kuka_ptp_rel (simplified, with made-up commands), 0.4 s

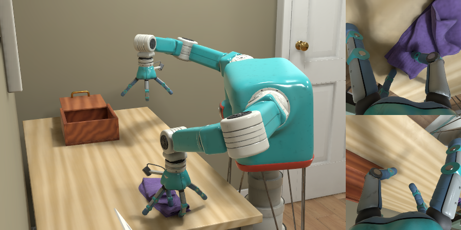R joints 86 66 -57 108 102 -102 -33, 439 -253 191, 0 0 -100, -9 100 0, 41, tips 0 -27 123, 96 0 108, 0 27 123, -96 0 108. L joints 60 93 -71 137 -97 70 -2, 316 346 13, 2 -3 -100, 46 -89 3, 48, tips 0 30 123, 96 0 109, 0 -31 123, -96 0 108. Torso joints 337. Base. Camera 281 1579 680, 3 -95 -30, -100 -2 -2

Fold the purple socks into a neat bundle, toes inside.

R: PTP_REL {A1 -0.03, A2 0.05, A3 0.01, A4 0.04, A5 0.00, A6 0.02, A7 -0.01}
R: GRIP(40.4)
L: PTP_REL {A1 0.48, A2 -1.40, A3 0.24, A4 -0.22, A5 -0.10, A6 0.88, A7 1.11}
L: GRIP(37.6)
L: SET_thumb({thumb_x 0.0, thumb_y -4.3, thumb_z 0.2})
L: SET_middle({middle_x 0.0, middle_y 5.4, middle_z 0.4})
